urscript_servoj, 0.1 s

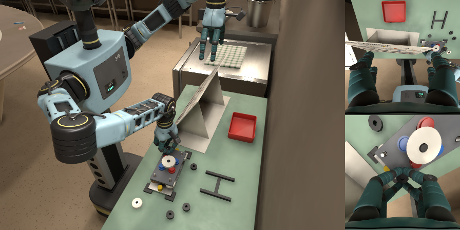R joints 107 39 -115 120 94 -71 -157, 386 -114 62, 0 0 -100, -58 -81 0, 0, tips 19 -7 130, 19 7 130, -19 6 131, -19 -7 131. L joints 126 14 -91 57 -63 115 -41, 491 88 402, 0 0 -100, 0 -100 0, 112, tips 19 66 131, 19 -66 131, -19 -66 131, -19 66 131. Torso joints 655. Base. Camera 637 -611 729, -30 68 -67, 93 37 -5
servoj([1.8599, 0.6891, -2.0024, 2.1012, 1.6408, -1.2471, -2.7377]) # right
rq_move(255) # right
set_thumb([0.019, -0.007, 0.130]) # right
set_index([0.019, 0.007, 0.130]) # right
set_middle([-0.019, 0.006, 0.131]) # right
set_ring([-0.019, -0.007, 0.131]) # right
servoj([2.2037, 0.2444, -1.5890, 0.9948, -1.1018, 2.0046, -0.7212]) # left
rq_move(0) # left
set_thumb([0.019, 0.066, 0.131]) # left
set_index([0.019, -0.066, 0.131]) # left
set_middle([-0.019, -0.066, 0.131]) # left
set_ring([-0.019, 0.066, 0.131]) # left
set_torso([0.655])
set_base([0.000, 0.000, 0.0000])

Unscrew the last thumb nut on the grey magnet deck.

servoj([1.8705, 0.6827, -2.0165, 2.1011, 1.6448, -1.2364, -2.0621]) # right
rq_move(236) # right
set_thumb([0.019, -0.012, 0.131]) # right
set_index([0.019, 0.012, 0.131]) # right
set_middle([-0.019, 0.012, 0.131]) # right
set_ring([-0.019, -0.012, 0.132]) # right
servoj([2.2031, 0.2459, -1.5890, 0.9973, -1.1017, 2.0035, -0.7203]) # left
set_base([0.000, 0.000, -0.0001])
